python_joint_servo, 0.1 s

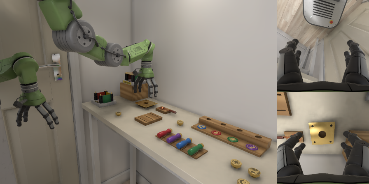R joints 14 25 30 45 45 -126 -31, 599 -327 82, -1 1 -100, 48 88 0, 110, tips 18 -63 147, 18 63 146, -18 62 147, -18 -62 147. L joints -72 -40 27 118 125 132 122, 169 19 30, 10 3 -99, -19 98 1, 126, tips 18 74 147, 18 -74 147, -18 -74 147, -18 74 147. Torso joints 729. Base. Camera -368 -613 370, 91 31 -27, 32 -95 1
right.servo_j([0.247, 0.435, 0.529, 0.783, 0.781, -2.195, -0.542])
right.gripper.move(0.110)
right.move_thumb(0.018, -0.063, 0.147)
right.move_index(0.018, 0.063, 0.146)
right.move_middle(-0.018, 0.062, 0.147)
right.move_ring(-0.018, -0.062, 0.147)
left.servo_j([-1.249, -0.698, 0.476, 2.061, 2.186, 2.308, 2.134])
left.gripper.move(0.126)
left.move_thumb(0.018, 0.074, 0.147)
left.move_index(0.018, -0.074, 0.147)
left.move_middle(-0.018, -0.074, 0.147)
left.move_ring(-0.018, 0.074, 0.147)
torso.move(0.729)
base.move(0.000, 0.000, 0.000)

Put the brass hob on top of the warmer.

right.servo_j([0.252, 0.488, 0.413, 0.756, 0.683, -2.041, -0.644])
right.gripper.move(0.111)
right.move_index(0.018, 0.063, 0.147)
right.move_middle(-0.018, 0.063, 0.147)
right.move_ring(-0.018, -0.063, 0.147)
left.servo_j([-1.251, -0.699, 0.475, 2.062, 2.186, 2.308, 2.135])
